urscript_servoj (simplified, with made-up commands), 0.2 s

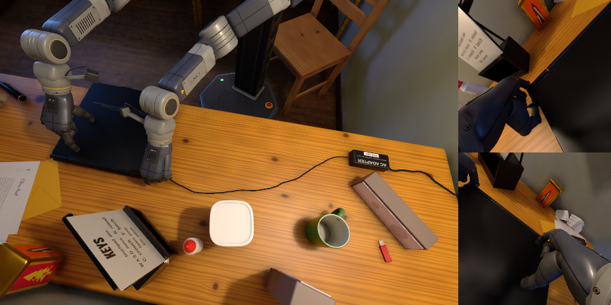R joints 11 75 -54 34 56 -58 -7, 742 -132 56, 0 -1 -100, 93 37 0, 58, tips 14 -3 124, 15 96 125, 6 44 74, -10 40 66, -22 39 59. L joints -32 65 54 46 -59 -59 11, 706 123 8, -2 9 -100, -97 -24 -1, 0, tips 17 -35 107, 22 -54 108, 6 -46 62, -10 -44 55, -22 -42 50. Torso joints 445. Base. Camera 766 379 631, -34 -19 -92, -55 84 3
right: servoj([0.1974, 1.3023, -0.9489, 0.5883, 0.9770, -1.0154, -0.1300])
right: rq_move(101)
right: set_thumb([0.014, -0.003, 0.124])
right: set_index([0.015, 0.096, 0.125])
right: set_middle([0.006, 0.044, 0.074])
right: set_ring([-0.010, 0.040, 0.066])
right: set_little([-0.022, 0.039, 0.059])
left: servoj([-0.5529, 1.1290, 0.9405, 0.8048, -1.0255, -1.0289, 0.1838])
left: rq_move(255)
left: set_thumb([0.017, -0.035, 0.107])
left: set_index([0.022, -0.054, 0.108])
left: set_middle([0.006, -0.046, 0.062])
left: set_ring([-0.010, -0.044, 0.055])
left: set_little([-0.022, -0.042, 0.050])
set_torso([0.445])
set_base([0.000, 0.000, 0.0000])

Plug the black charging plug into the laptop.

right: servoj([0.1968, 1.2882, -0.9512, 0.5873, 0.9761, -1.0031, -0.1296])
right: rq_move(111)
right: set_thumb([0.019, 0.001, 0.125])
right: set_index([0.016, 0.096, 0.125])
right: set_little([-0.021, 0.039, 0.060])
left: servoj([-0.5446, 1.1419, 0.9350, 0.7872, -1.0291, -1.0319, 0.1894])
left: set_thumb([0.021, -0.049, 0.099])
left: set_index([0.022, -0.042, 0.099])
left: set_middle([0.006, -0.046, 0.063])
left: set_ring([-0.010, -0.043, 0.056])
left: set_little([-0.022, -0.041, 0.051])
set_base([0.000, 0.000, -0.0003])
